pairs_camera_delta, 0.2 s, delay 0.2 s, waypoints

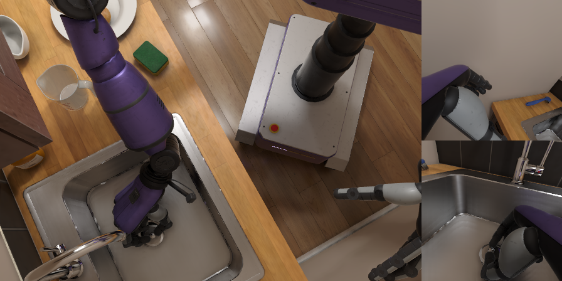R -186 305 1259, 19 61 77, -86 48 -17, 3, tips 29 59 195, 31 101 197, 11 76 125, -17 70 111, -37 69 100. L 354 219 934, -74 41 53, -36 -91 20, 168, tips 26 18 216, 37 -182 218, 7 -183 219, -22 -184 213, -49 -181 180. Camera 1311, 0 -22 -98

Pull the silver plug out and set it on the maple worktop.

R: position x=+0 y=-8 z=-37 rotation rx=-0.3 ry=+0.6 rz=-0.1 grip=-3 thumb thumb_x=+1 thumb_y=+7 thumb_z=-2 index index_x=+1 index_y=-6 index_z=-3 middle middle_x=+0 middle_y=+0 middle_z=-12 ring ring_x=-1 ring_y=+2 ring_z=-11 little little_x=+0 little_y=+2 little_z=-9 | L: position x=-1 y=+0 z=+0 rotation rx=-0.1 ry=+0.0 rz=+0.0
